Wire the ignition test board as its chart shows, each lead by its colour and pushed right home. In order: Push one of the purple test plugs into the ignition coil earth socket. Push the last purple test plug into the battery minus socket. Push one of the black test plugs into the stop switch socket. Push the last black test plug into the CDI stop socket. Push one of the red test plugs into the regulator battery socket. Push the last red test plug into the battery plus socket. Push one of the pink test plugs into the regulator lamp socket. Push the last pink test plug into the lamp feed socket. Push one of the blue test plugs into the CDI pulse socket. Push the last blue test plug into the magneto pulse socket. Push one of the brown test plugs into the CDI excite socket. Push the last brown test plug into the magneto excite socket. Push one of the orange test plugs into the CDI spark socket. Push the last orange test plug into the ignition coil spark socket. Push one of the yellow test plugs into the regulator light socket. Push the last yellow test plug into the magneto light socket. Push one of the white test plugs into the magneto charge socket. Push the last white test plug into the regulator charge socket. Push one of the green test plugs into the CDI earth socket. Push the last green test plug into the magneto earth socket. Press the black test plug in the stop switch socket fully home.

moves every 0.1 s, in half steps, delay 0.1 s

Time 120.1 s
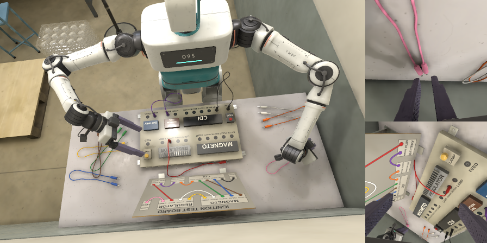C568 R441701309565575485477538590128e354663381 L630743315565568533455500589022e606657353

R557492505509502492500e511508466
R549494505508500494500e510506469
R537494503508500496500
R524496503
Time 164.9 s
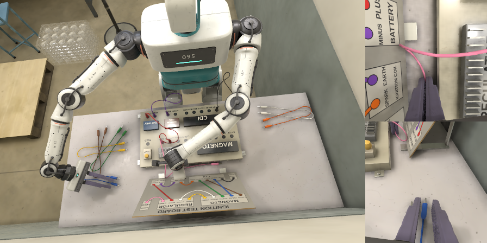C568 R393743270571568482475500403022e373670346 L475753287500600500481500598002e534669331

hold
hold
hold
L500482500
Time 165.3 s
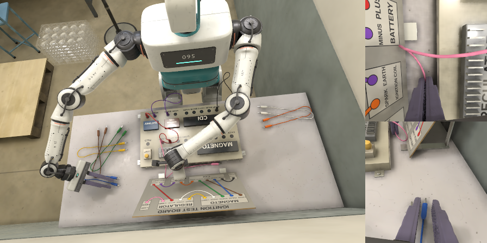C568 R393743270571568482475500403022e373670346 L475753288500600500481500598002e534669331

L500462500
L502446501
L502440501
L508436502
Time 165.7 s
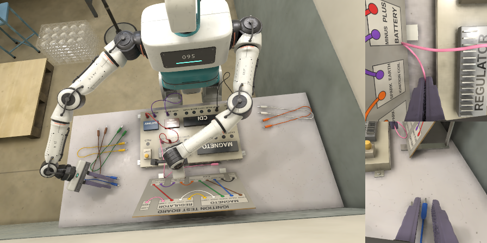C568 R393743270571568482475500403022e373670346 L475746288500600500481500598002e536665330

L512434502
L520428504
L527422507500502500500
L531418508
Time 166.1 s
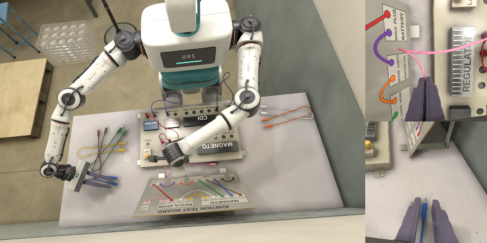C568 R393743270571568482475500403022e373670346 L478731288500600500481500598002e541656329

L531418510503502499500
L531420508
L531420508501502498500
L531420508500502500500
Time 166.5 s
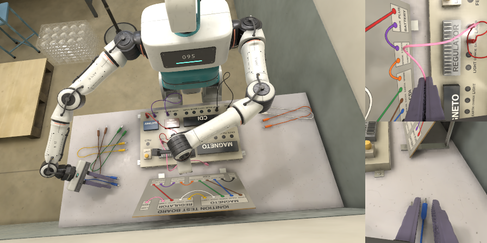C568 R393743270571568482475500403022e373670346 L484713290500600500482500598002e548647329

L531420510
L531424514503502499500
L533430521501504498500
L530448537
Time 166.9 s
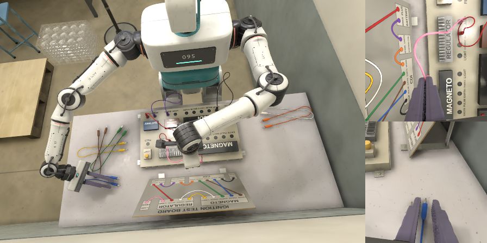C568 R393743270571568482475500403022e373670346 L491695292500600500484500599002e555638331

L531466549500502500500
L527484559502504501500
L526496563502504501500
L524502564503504499500
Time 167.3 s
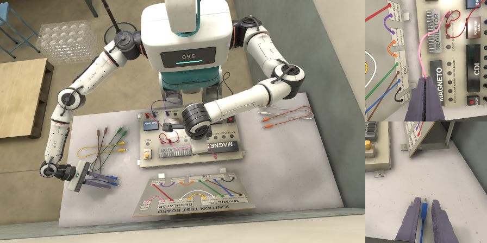C568 R393743270571568482475500403022e373670346 L498687302500600499486501599002e565634334

L522502564503504499500
L519504554503504499500
L515508547
L514508542502502501500
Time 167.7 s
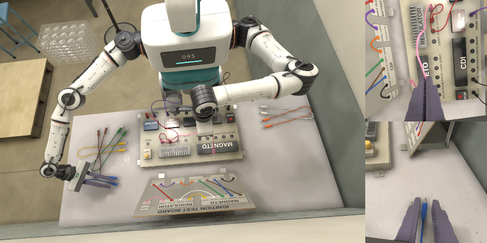C568 R393743270571568482475500403022e373670346 L503687315500600499489501599002e574634336

L513508540500502500500
L513510540500504500500
L513512540
L511510537502502501500
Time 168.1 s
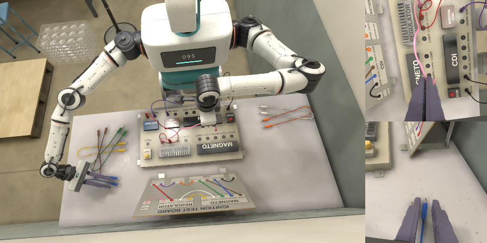C568 R393743270571568482475500403022e373670346 L506689324500600499491501600002e579634338

L511508533
L507506519
L503502505
hold
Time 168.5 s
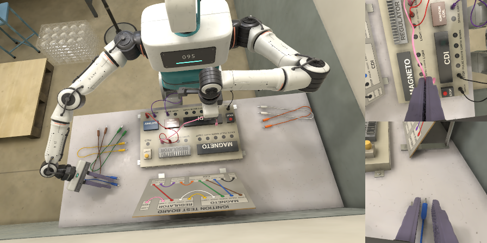C568 R393743270571568482475500403022e373670346 L508691331500600500492500600002e582635339

hold
hold
hold
hold
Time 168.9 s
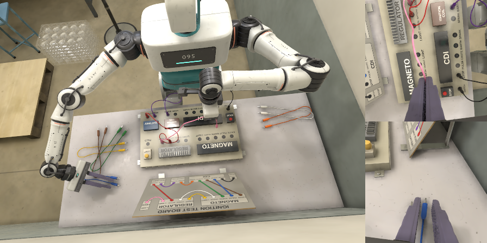C568 R393743270571568482475500403022e373670346 L508691331500600500492500600002e582635339

hold
hold
hold
hold
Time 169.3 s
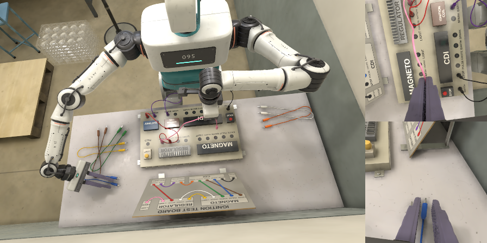C568 R393743270571568482475500403022e373670346 L508691331500600500492500600002e582635339

hold
hold
hold
hold
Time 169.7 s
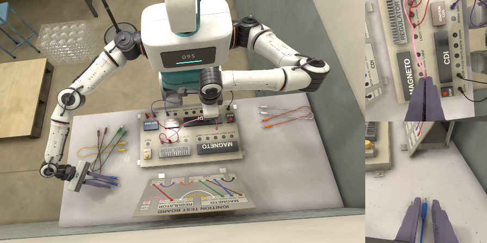C568 R393743270571568482475500403022e373670346 L508691331500600500492500600002e582635339

hold
hold
L501516498
L502532494e503508499
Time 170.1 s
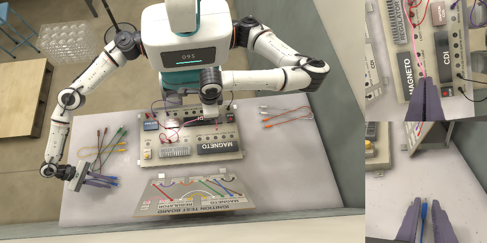C568 R393743270571568482475500403022e373670346 L508691331500600500492500600002e582635339

L496542492500502500500
L487544494
L470540497
L457534497
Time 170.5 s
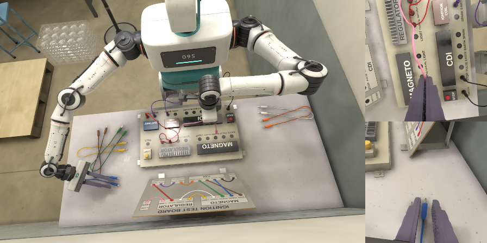C568 R393743270571568482475500403022e373670346 L507700329500600500493500600002e581638338

R500500500 L451534497
L451534497
L454536498
L456538499
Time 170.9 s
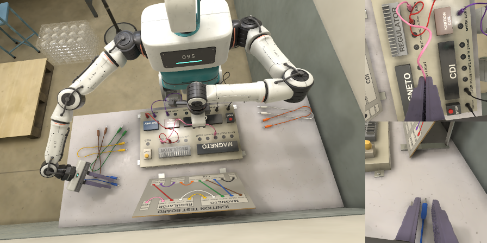C568 R393743270571568482475500403022e373670346 L497707329500600500493500600002e572641333

L457538497
L458542499
L465542499
L469542499
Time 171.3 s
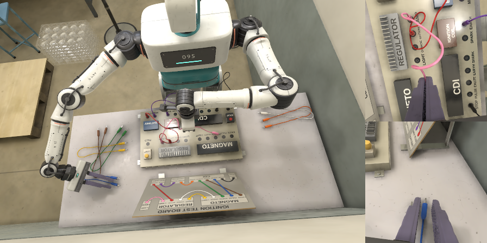C568 R393743270571568482475500403022e373670346 L487716328500600500493500600002e562645330

L473542498
L477544499
L481540500
L484534499500500500520
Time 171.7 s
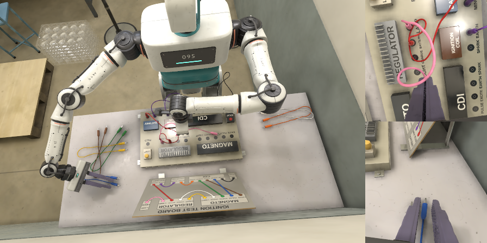C568 R393743270571568482475500403022e373670346 L481725328500600500493500600002e556651329

L490518499
L498506499
hold
hold
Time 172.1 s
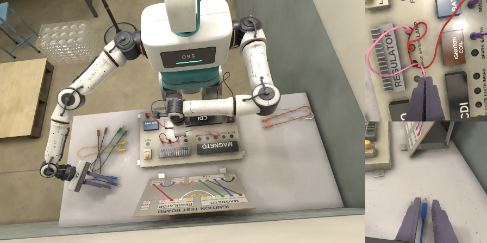C568 R393743270571568482475500403022e373670346 L479730328500600500493500600009e553653328

hold
L500496500
L504482501500500494500
L512472502500500485500
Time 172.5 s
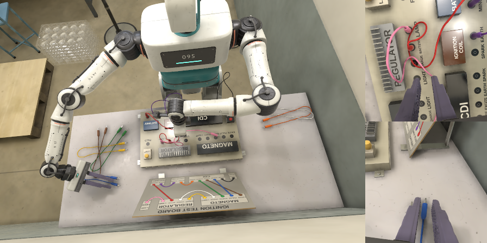C568 R393743270571568482475500403022e373670346 L479730328500600500493500600022e554653328

L541482504501500469500
L573502506504500453500
L594514509504500440500
L601516511504500434500e437484507
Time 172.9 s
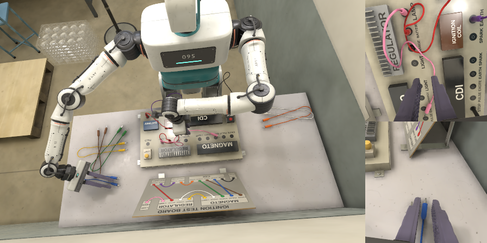C568 R393743270571568482475500403022e373670346 L488727329522598502493500600022e547649329

L598512510505500437500e438482510
L588508507503500444500e447500508
L565506506503500457500
L542504505503500471500
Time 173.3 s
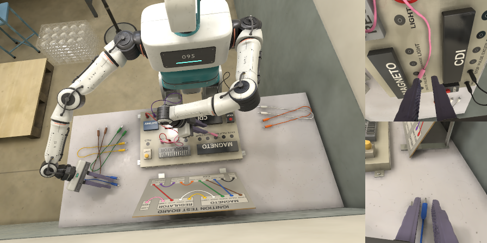C568 R393743270571568482475500403022e373670346 L509730331563578504493500600022e535647330

L520502502500500485500
L506500500
hold
hold
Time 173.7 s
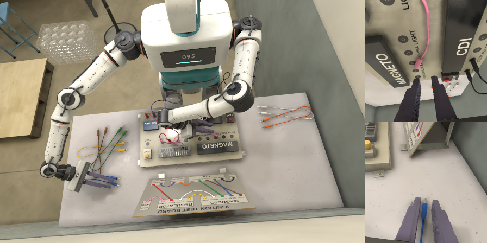C568 R393743270571568482475500403022e373670346 L515730331573568505493500600022e532649331

L501506498499508502497
L503510497499518502500
L508514494499530502500
L509520492501538503500
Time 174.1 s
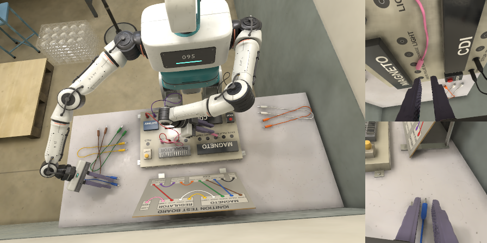C568 R393743270571568482475500403022e373670346 L515732331573569498502501600019e532649331

L509524490502544501500
L507524490500544500500
L506528494498534499500
L503534497499520497500
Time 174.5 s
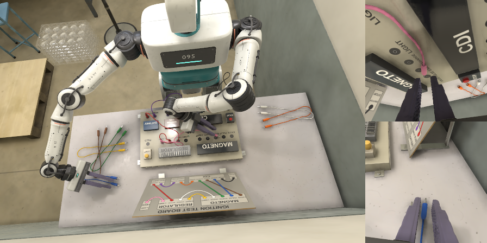C568 R393743270571568482475500403022e373670346 L517737329568569476533500594019e532648331

L501532498501508498500
L500524500500502500481
L500514500
hold
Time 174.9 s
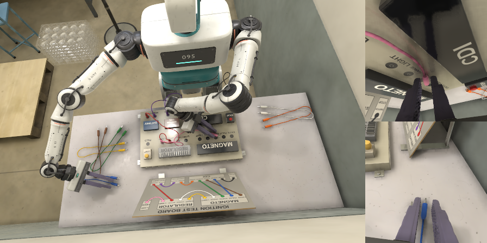C568 R393743270571568482475500403022e373670346 L518743329567568471539500592018e530651331

hold
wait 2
L500482500
L496460501499500502500
L474438496494496511500
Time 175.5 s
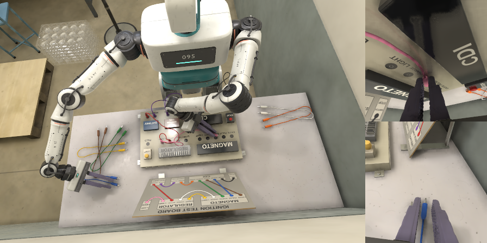C568 R393743270571568482475500403022e373670346 L517742329567568471539501592010e530651331

L446424491486492523500
L421424490478488535500
L404432486473486546500
L397454486472482554500
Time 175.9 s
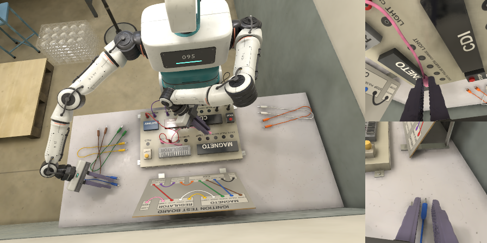C568 R393743270571568482475500403022e373670346 L507727327556576467533515593010e533640332

L395478486475480559500
L395492486478478562500
L397494486483476566500
L397494488487476567500
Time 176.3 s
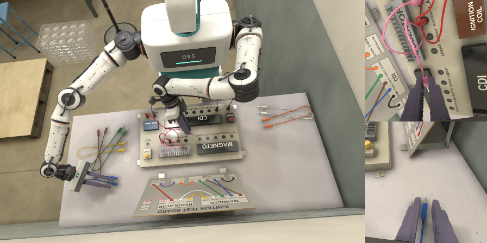C568 R393743270571568482475500403022e373670346 L484720324526587458506542591010e534636333

L397494488492476567500
L397492488498476566500
L397490488502476568500
L398490491506478567500
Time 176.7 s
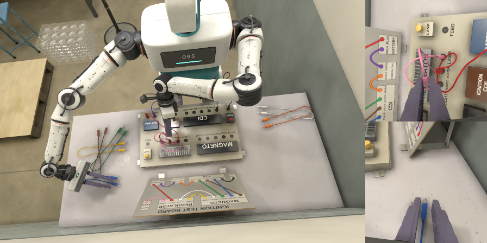C568 R393743270571568482475500403022e373670346 L461718322490589455467540585010e538640331

L400492491509478566500
L410500493512482561500
L427514494512486550500
L455538496507492532500
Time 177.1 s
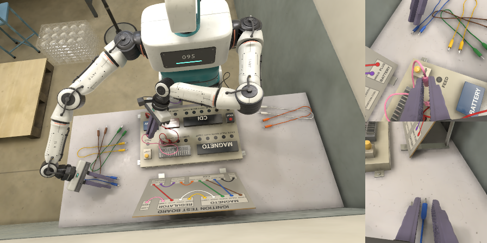C568 R393743270571568482475500403022e373670346 L440717320457579456440512579010e540653329

L479560500504498514500e502550501
L494562500e499536502
L500550500500500500500e497530503
L502528501e499518502
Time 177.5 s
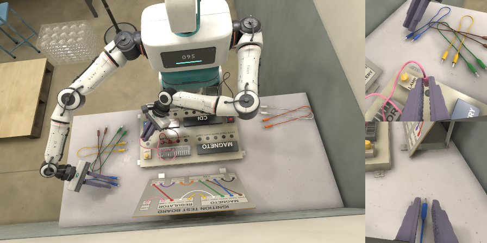C568 R393743270571568482475500403022e373670346 L433727319447573457437499577010e541664329

Le500502500
hold
hold
L502512501
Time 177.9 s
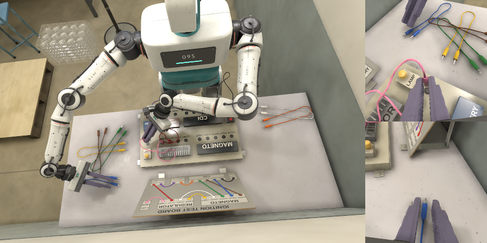C568 R393743270571568482475500403022e373670346 L434730319447573457437500577010e540666329

L503524499499498502500
L503526499
L500522500
L500518500
